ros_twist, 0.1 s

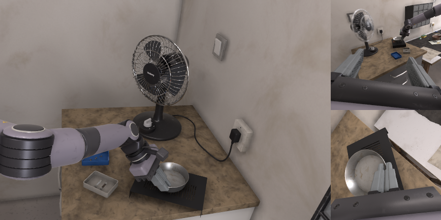R 358 -682 72, 27 -55 -79, -96 -15 -22, 5. L 332 25 270, 28 -96 -7, -92 -25 -31, 94. Camera -234 -912 692, 79 35 -50, 47 -87 13

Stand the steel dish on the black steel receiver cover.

right_twist: {linear: {x: 0.002, y: 0.005, z: -0.025}, angular: {x: 0.00, y: 0.00, z: 0.00}}
right_gripper: {position: 0.000}
left_twist: {linear: {x: 0.000, y: 0.000, z: 0.000}, angular: {x: 0.00, y: 0.00, z: 0.00}}
left_gripper: {position: 0.094}
